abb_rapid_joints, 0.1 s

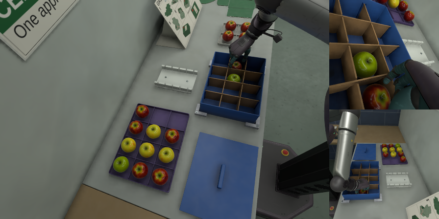R joints 22 78 -48 88 -87 -80 27, 406 -306 67, -2 -3 -100, 70 71 -3, 41, tips 14 8 125, 15 83 126, 6 45 62, -10 43 56, -22 42 51. Torso joints 868. Base. Camera 451 376 770, 27 -42 -87, -94 -33 -13
MoveAbsJ [21.8,78.1,-47.8,87.6,-87.4,-79.6,27.2], vmax, fine, tool0;
g_MoveTo 40.8;
Set_thumb [14.4,8.3,124.6];
Set_index [15.0,83.4,125.6];
Set_middle [6.3,44.9,62.4];
Set_ring [-10.3,43.2,55.9];
Set_little [-22.0,42.0,50.9];
Set_torso [868.2];
Set_base [0.0,0.0,0.0];

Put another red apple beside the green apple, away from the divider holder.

MoveAbsJ [19.0,73.3,-49.7,91.2,-89.4,-80.8,28.9], vmax, fine, tool0;
g_MoveTo 45.7;
Set_thumb [14.3,5.3,124.6];
Set_index [15.0,88.3,125.6];
Set_middle [6.3,43.9,68.4];
Set_ring [-10.4,43.2,58.9];
Set_little [-22.0,42.1,53.9];
